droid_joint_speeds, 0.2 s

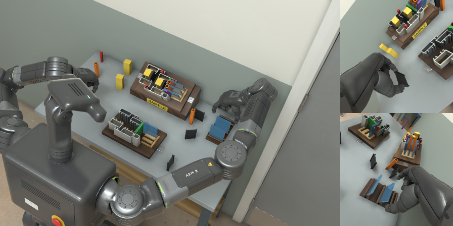R joints 106 37 -93 44 130 -90 -82, 616 -288 99, 0 0 -100, 0 100 0, 53, tips 15 1 125, 15 93 125, 6 44 74, -10 40 66, -21 39 60. L joints 71 52 -36 138 66 -105 54, 407 195 123, 0 1 -100, -98 21 0, 22, tips 15 -20 124, 14 -70 125, 7 -45 63, -10 -41 57, -22 -41 51. Torso joints 185. Base. Camera -345 -509 1277, 57 27 -78, 50 -86 7

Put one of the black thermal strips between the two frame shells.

[0.00, 0.00, 0.00, 0.01, 0.00, 0.00, 0.00, 0.45, 0.000, 0.000, 0.000, 0.000, 0.000, 0.000, 0.000, 0.000, 0.000, 0.000, 0.000, 0.000, 0.000, 0.000, 0.000, 0.88, -0.64, -1.09, -0.16, -0.16, -0.20, 1.01, 0.93, 0.000, 0.000, 0.000, 0.000, 0.000, 0.000, 0.000, 0.000, 0.000, 0.002, -0.008, -0.004, -0.002, -0.005, -0.004, -0.001, 0.000, 0.000, 0.00]
